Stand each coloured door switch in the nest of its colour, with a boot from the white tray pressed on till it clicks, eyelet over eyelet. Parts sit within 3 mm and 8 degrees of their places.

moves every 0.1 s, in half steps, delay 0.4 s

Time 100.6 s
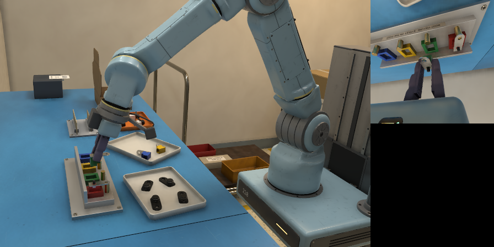C519 R452584430467594489532501405015e536490453

hold
R501504502
R500510500
R500512500
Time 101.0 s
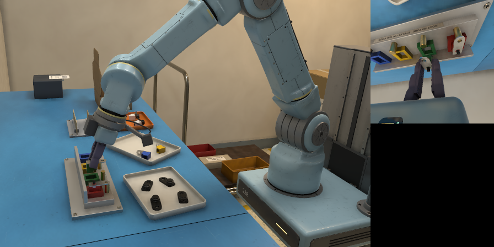C519 R451586428467594489532500405015e534492451

R500510500
R499510498
R497512499
R498512501
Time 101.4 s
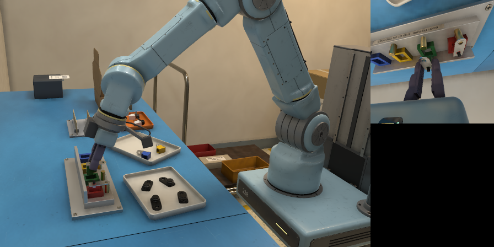C519 R451587429467594489533500405015e533492451

R498510501
R500510500
R500510500
R500506500
